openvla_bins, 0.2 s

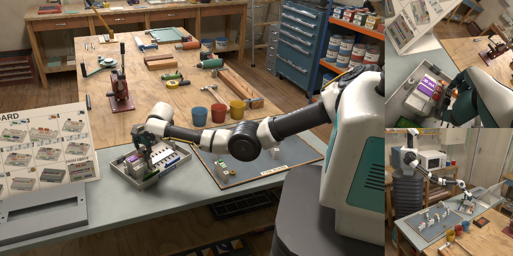R -191 90 1229, 0 84 54, -73 -37 58, 26, tips 15 17 124, 15 72 125, 7 45 63, -10 43 56, -22 41 51. Base. Camera 812, -1 -85 -53

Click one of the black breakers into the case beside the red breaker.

127 132 130 114 125 140 30 128 128 128 128 128 128 128 128 128 128 128 128 128 128 128 128 128 128
